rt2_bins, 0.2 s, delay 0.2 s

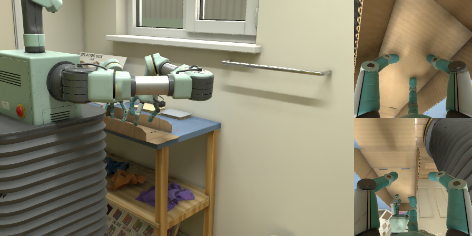R 409 -88 90, 0 34 -94, -86 47 18, 73, tips 0 -44 146, 38 22 146, -38 22 146. L 479 162 19, 0 0 -100, 51 86 0, 66, tips 0 41 147, 36 -21 146, -35 -21 147. Base. Camera -593 -1152 483, 73 63 -26, 66 -75 2

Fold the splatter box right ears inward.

0 128 128 128 128 128 128 123 128 128 128 128 128 128 128 128 128 128 128 128 128 128 128 136 128 128 128 128 128 128 128 128 128 128 128 128
